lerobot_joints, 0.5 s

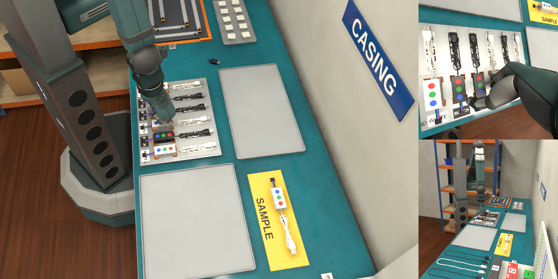R joints 97 42 122 12 -14, 21 -360 26, -8 55 -83, 9 -83 -56, 9, tips 36 12 124, 21 42 63, 5 29 95. Torso joints 682. Base. Camera -310 -946 846, 38 42 -82, 73 -69 -1
{"j1.pos": 97.2, "j2.pos": 42.0, "j3.pos": 122.3, "j4.pos": 12.4, "j5.pos": -14.2, "grip.pos": 9, "thumb_x.pos": 36.1, "thumb_y.pos": 11.5, "thumb_z.pos": 123.6, "index_x.pos": 20.9, "index_y.pos": 41.7, "index_z.pos": 63.4, "middle_x.pos": 5.2, "middle_y.pos": 29.2, "middle_z.pos": 95.5, "t1.pos": 681.9, "forward.pos": 0.0, "left.pos": 0.0, "turn_left.pos": 0.0}

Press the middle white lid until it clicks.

{"j1.pos": 97.4, "j2.pos": 39.9, "j3.pos": 121.8, "j4.pos": 18.4, "j5.pos": -14.1, "grip.pos": 20, "thumb_x.pos": 36.0, "thumb_y.pos": 11.4, "thumb_z.pos": 123.6, "index_x.pos": 20.9, "index_y.pos": 41.5, "index_z.pos": 64.3, "middle_x.pos": 5.2, "middle_y.pos": 50.2, "middle_z.pos": 108.5, "t1.pos": 681.0, "forward.pos": -0.1, "left.pos": 0.0, "turn_left.pos": 0.0}
